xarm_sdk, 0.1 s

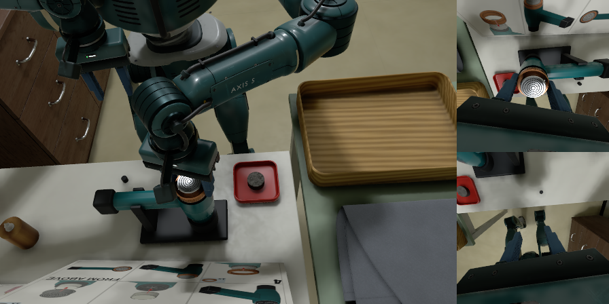R 296 -106 228, 0 -1 -100, 0 -100 1, 46. L 498 14 166, 0 0 -100, -45 -90 0, 57. Base. Camera 812 80 710, -56 1 -83, 16 98 -9
right.set_servo_cartesian([295.6, -106.5, 227.6, 179.3, 0.2, 0.0])
right.set_gripper_position(356)
left.set_servo_cartesian([498.3, 13.6, 165.9, 180.0, 0.2, -26.5])
left.set_gripper_position(443)
base.move(0.0, 0.0, 0.0)

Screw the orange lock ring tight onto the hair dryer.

right.set_servo_cartesian([295.8, -106.4, 227.6, 179.3, 0.3, 0.0])
left.set_servo_cartesian([499.2, 14.0, 164.9, 180.0, 0.2, -26.5])
left.set_gripper_position(528)
base.move(-0.1, -0.1, 0.0)
